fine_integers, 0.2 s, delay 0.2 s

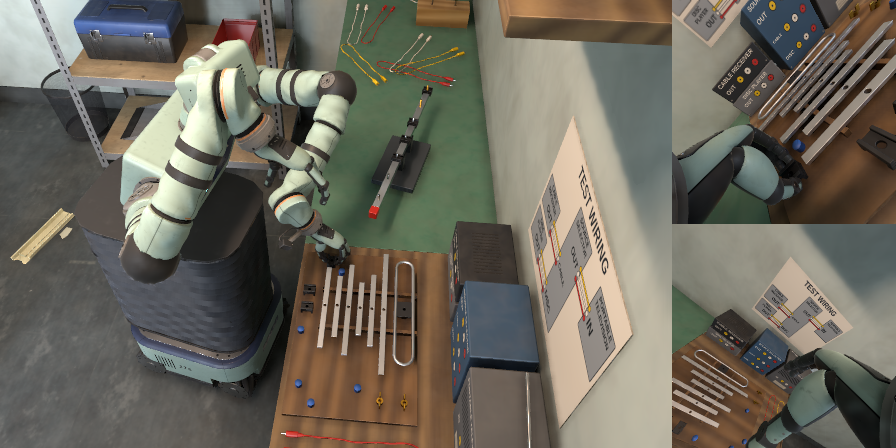R 483 -266 455, 0 0 -100, 100 0 0, 81, tips 13 -10 103, 18 89 104, 3 90 105. L 483 -83 28, 0 0 -100, -98 -19 0, 17, tips 12 -24 104, 18 -53 105, 3 -54 105. Base. Camera 750 -877 1134, -20 62 -76, 95 30 -1
48285,-26575,45461,-22204,-22160,3,8060,1263,-1037,10329,1783,8901,10427,340,8965,10527,48278,-8267,2807,-24268,19945,9,1664,1228,-2390,10389,1764,-5255,10541,333,-5372,10465,0,0,0

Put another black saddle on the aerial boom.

48281,-26569,45465,-22213,-22169,10,8060,1258,-1031,10331,1785,8895,10429,337,8960,10529,48286,-8171,3017,-24269,19944,9,197,1465,-4450,9636,1690,-3785,9947,342,-4797,10197,0,7,0
